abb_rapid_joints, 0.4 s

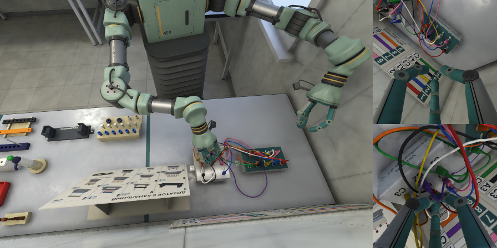R joints 76 16 -83 83 69 -80 78, 677 -11 107, 59 16 -79, 76 21 62, 0, tips 0 -1 145, 7 6 146, -9 7 146. L joints 83 50 -66 71 115 -82 4, 680 333 240, 49 -37 -79, -62 49 -62, 28, tips 0 22 146, 19 -11 146, -20 -11 146. Torso joints 353. Base. Camera 819 -153 777, -44 12 -89, 28 96 0
T_ROB_R: MoveAbsJ [76.1,16.5,-82.6,82.8,68.5,-80.2,78.2], vmax, fine, tool0;
T_ROB_R: g_MoveTo 0.0;
T_ROB_R: Set_thumb [0.0,-1.5,145.4];
T_ROB_R: Set_index [7.1,5.8,145.9];
T_ROB_R: Set_middle [-9.0,6.9,146.4];
T_ROB_L: MoveAbsJ [83.3,49.9,-66.4,71.2,115.0,-82.4,4.1], vmax, fine, tool0;
T_ROB_L: g_MoveTo 28.4;
T_ROB_L: Set_thumb [0.0,22.1,146.5];
T_ROB_L: Set_index [19.2,-10.8,146.4];
T_ROB_L: Set_middle [-19.5,-11.3,146.4];
Set_torso [352.6];
Set_base [0.0,0.0,0.0];

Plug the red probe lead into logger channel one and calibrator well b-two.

T_ROB_R: MoveAbsJ [76.0,16.4,-82.7,82.3,68.9,-80.2,77.9], vmax, fine, tool0;
T_ROB_R: Set_thumb [0.0,2.0,143.5];
T_ROB_R: Set_index [1.2,0.4,142.4];
T_ROB_R: Set_middle [-2.2,1.5,142.8];
T_ROB_L: MoveAbsJ [83.2,49.5,-66.4,70.4,114.9,-82.4,3.6], vmax, fine, tool0;
T_ROB_L: g_MoveTo 28.8;
T_ROB_L: Set_thumb [0.0,21.9,146.3];
T_ROB_L: Set_index [19.2,-10.6,146.5];
T_ROB_L: Set_middle [-19.6,-11.5,146.4];
Set_base [0.0,-0.1,0.0];
